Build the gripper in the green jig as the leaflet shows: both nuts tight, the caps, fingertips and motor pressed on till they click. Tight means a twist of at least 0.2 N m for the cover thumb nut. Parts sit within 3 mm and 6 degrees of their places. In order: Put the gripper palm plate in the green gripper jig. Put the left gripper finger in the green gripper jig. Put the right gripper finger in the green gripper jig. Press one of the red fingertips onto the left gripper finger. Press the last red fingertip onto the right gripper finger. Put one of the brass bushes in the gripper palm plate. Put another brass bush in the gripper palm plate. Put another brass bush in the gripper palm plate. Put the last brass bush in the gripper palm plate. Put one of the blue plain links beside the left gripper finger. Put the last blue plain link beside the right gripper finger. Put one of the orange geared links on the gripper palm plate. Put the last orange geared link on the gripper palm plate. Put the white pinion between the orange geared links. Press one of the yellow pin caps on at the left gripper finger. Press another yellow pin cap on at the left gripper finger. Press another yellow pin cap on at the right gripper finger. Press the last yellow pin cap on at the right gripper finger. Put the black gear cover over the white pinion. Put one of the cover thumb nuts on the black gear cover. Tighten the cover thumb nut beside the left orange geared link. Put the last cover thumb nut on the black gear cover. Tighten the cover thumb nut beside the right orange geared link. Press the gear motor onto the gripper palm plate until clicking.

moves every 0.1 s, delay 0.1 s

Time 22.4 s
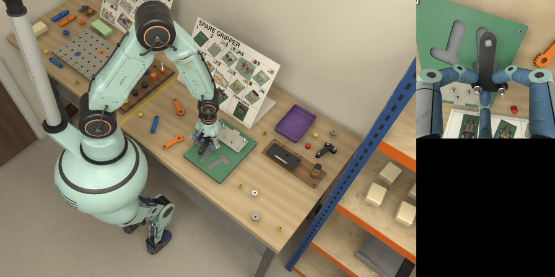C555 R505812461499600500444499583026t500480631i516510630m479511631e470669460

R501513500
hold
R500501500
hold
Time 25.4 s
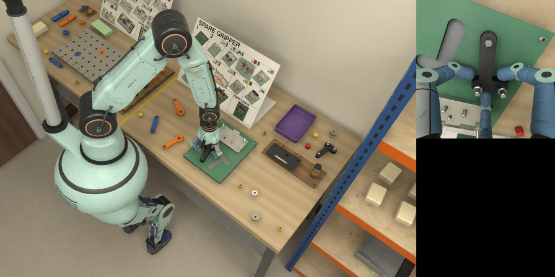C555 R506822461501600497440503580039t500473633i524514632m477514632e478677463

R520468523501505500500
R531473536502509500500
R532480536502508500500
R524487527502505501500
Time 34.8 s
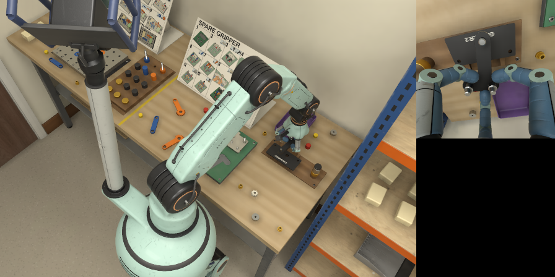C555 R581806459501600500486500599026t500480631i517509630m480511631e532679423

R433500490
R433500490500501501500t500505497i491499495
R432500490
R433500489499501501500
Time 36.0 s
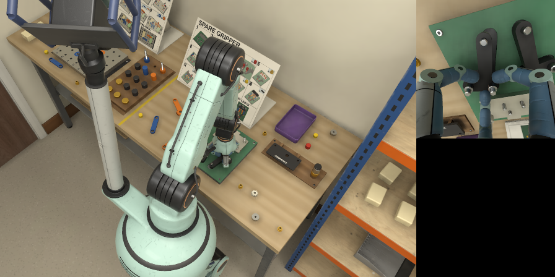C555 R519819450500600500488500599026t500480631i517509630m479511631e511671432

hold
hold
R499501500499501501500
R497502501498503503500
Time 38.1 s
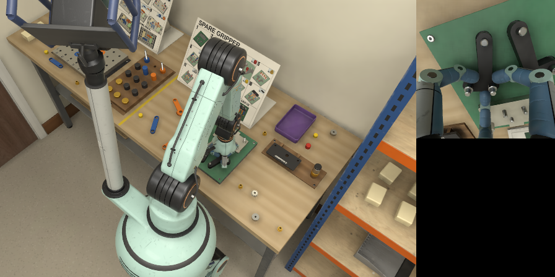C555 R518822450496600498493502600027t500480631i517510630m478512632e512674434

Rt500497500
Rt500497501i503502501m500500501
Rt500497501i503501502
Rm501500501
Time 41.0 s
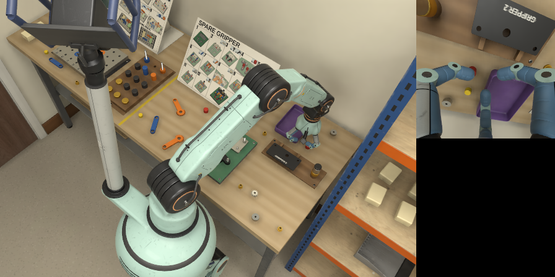C555 R599810465498600499436499577038t500473632i523514632m477513633e543693427

R510524503
R501515501500499499500
hold
R500500500
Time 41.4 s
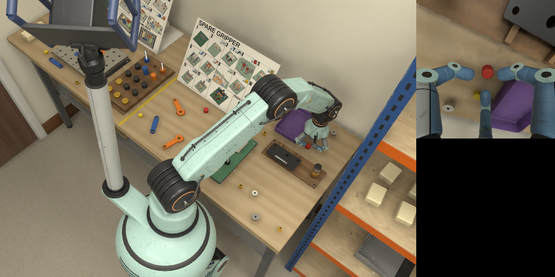C555 R606819466499600500431500572038t500473632i523514632m477513633e549703429

hold
R500501500t500504500i497498500m503498500
R498506501t500503499i497498499m504498498
R497512502t500503500i497498500m503499500
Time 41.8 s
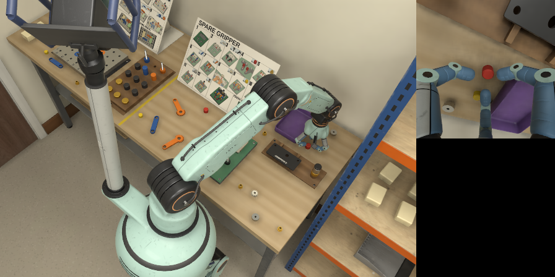C555 R606819466500600500431500572035t500475632i522513632m478513633e549703429

R498515502t500502499i497498498m504498498
R499513501t500501501i500500501m500500501
R500508500t500501499i497498498m504498498
Rt500500501i501500501m499501501
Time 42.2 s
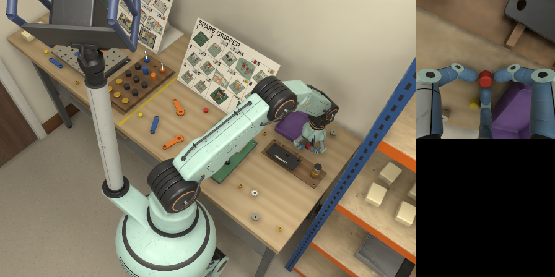C555 R606825467500600500431500572030t500477632i520512632m481511632e550706430

hold
Rt500499501
Rt500506500i496498501m504497501
Rt500502500i498499500m501499500
Rt500506497i493496496m507496496
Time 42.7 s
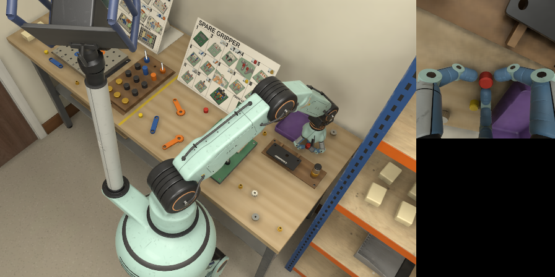C555 R606825467500600500431500572026t500480633i519511633m482511633e550707430

Rt500504500i496498500m504497500
hold
Rt500498501i500500501m500500501
Rt500503497i493496495m506496495
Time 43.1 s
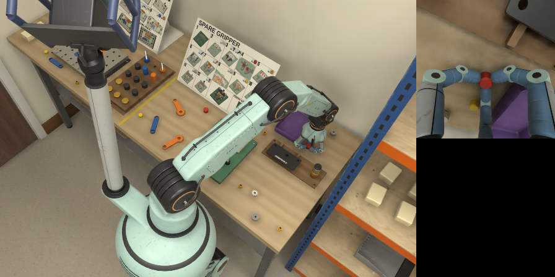C555 R606825467500600500431500572018t500483633i515509632m485508633e550707430

Rt500508493i487492489m513493489
R500498500t500511492i485492488m515492488
R499488499i487493490
R497477497t500510494m513493491
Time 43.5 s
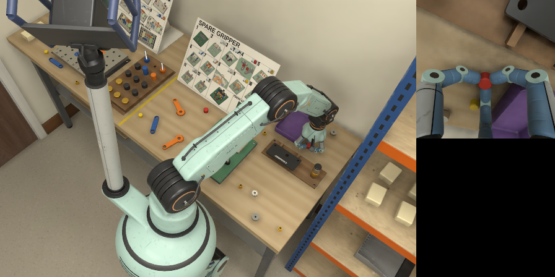C555 R606824467500600500431500572016t500483631i514508630m487507630e550707430

R488468487500502500500
R477467476500505500500
R466477464500507500500
R460491456500508500500
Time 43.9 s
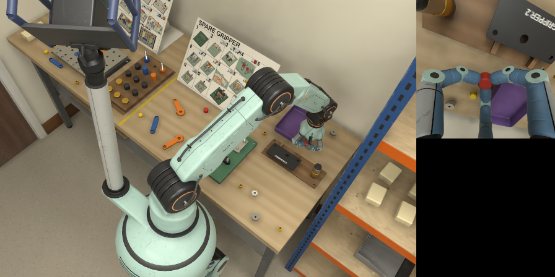C555 R599811459501600500434500575016t500483631i514508630m487508630e544693426

R457498454500508501500
R456499454499508501500
R458500455499508501500
R461500459500507501500
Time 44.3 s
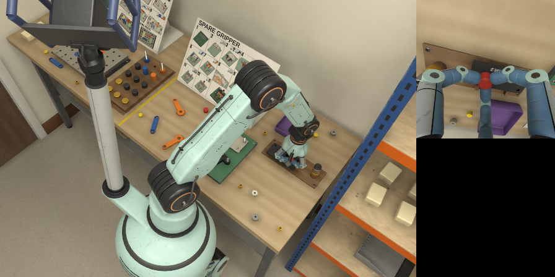C555 R580810439501600500444500583016t500484631i514508630m487508630e536678417

R470500468499505500500
R480500479
R490501489499501501500
hold
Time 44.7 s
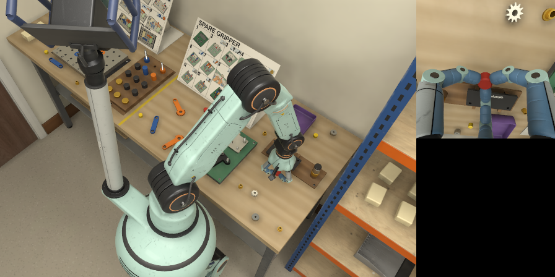C555 R569810427501600500449500586016t500484631i514508630m487508630e531671411

R500500500
hold
hold
R500500500 B500502500
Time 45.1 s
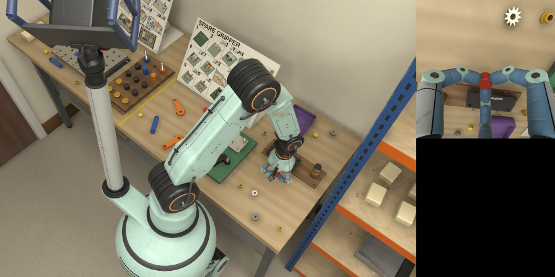C555 R568811427500600500449500586016t500484631i514508630m487508630e531671411

B499506500
Ri487492490 B498511500
B498516500
B497520500
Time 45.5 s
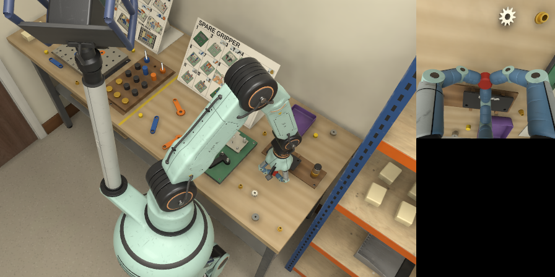C555 R566811428500600500449500586016t500484631i514508630m487508630e528671412

B497524500
B496527500
B496530500
B495532500
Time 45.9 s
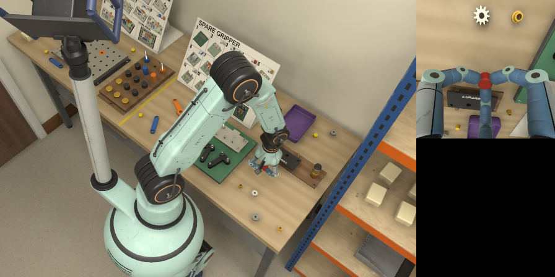C555 R556811434500600500449500586016t500483631i514508630m487508630e520671417

B495535500
B495536499
B495537499
B494538500
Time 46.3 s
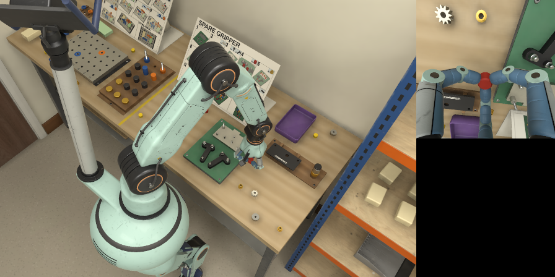C555 R543811442500600500449500586016t500483631i514508630m487508630e507671425

B494537500
B495537500
B495535500
B495533500
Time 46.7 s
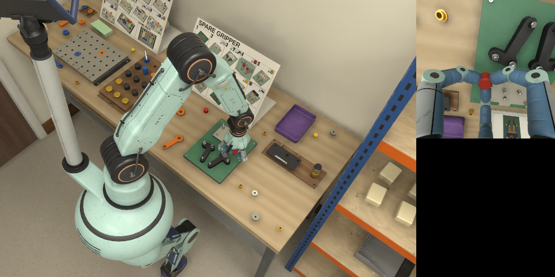C555 R529810450500600500449500586016t500483631i514508630m487508630e493671433

B496531500
B496529500
Ri487491489m512492491 B496526500
B497521500
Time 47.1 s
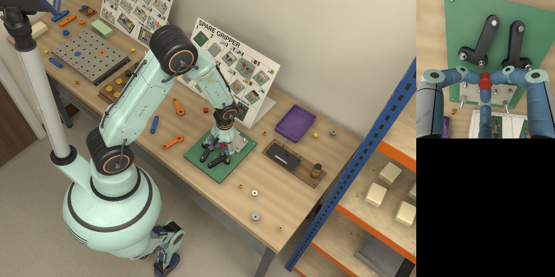C555 R517811457500600500449500586016t500483631i514508630m487508630e481671441

B498518500
B498513500
B498509500
B499504500
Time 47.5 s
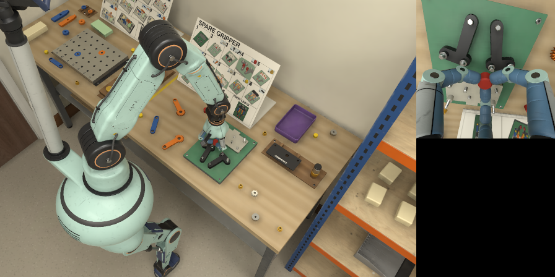C555 R511811461500600500449500586016t500483631i514507630m487507630e474671445

hold
hold
hold
hold
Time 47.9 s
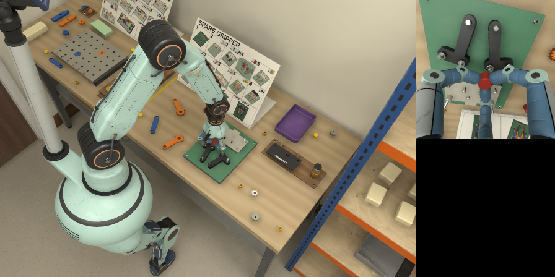C555 R511811461500600500449500586016t500483631i514507630m487507630e473671445

R498500499
R493500493500501500500
R486500485500503500500
R477501477500505500500
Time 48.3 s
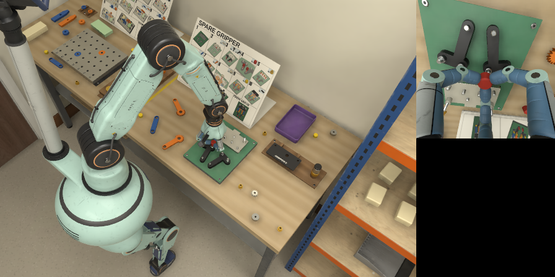C555 R509811459500600500450500587016t500483631i514507630m487507630e472670445

R473503473500505500500
R478506478500504500500
R486509486
R493509494
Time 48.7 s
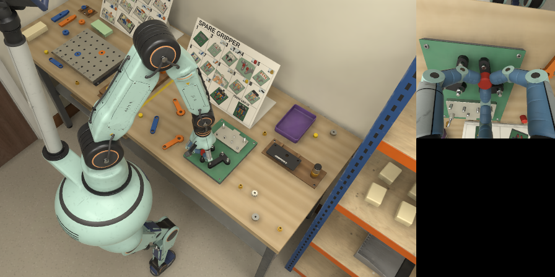C555 R499813449500600500456500590016t500483631i514507630m487507630e470668441

R498506498
hold
hold
hold
R501501500
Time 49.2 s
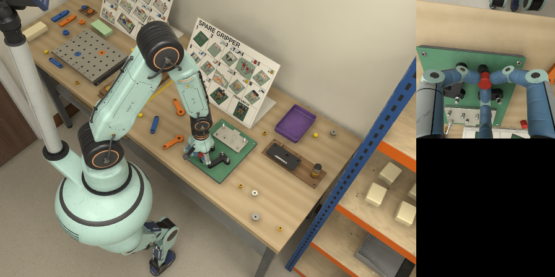C555 R498815448500600500456500590016t500483631i514507630m487507630e472669442

R503502500
R504503500499501500500
R502504500499508500500
R501505500500515500500
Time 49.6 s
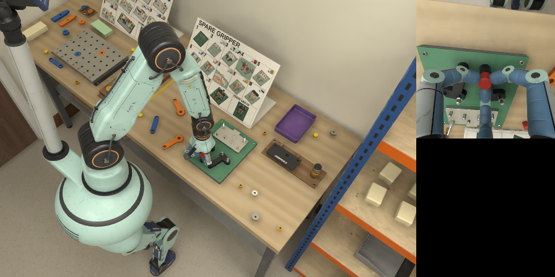C555 R499816448500600499458501591016t500483631i514507630m487507630e473670442

R501504500500518500500
R501504500500517500500
R500504500500511500500
R500503500
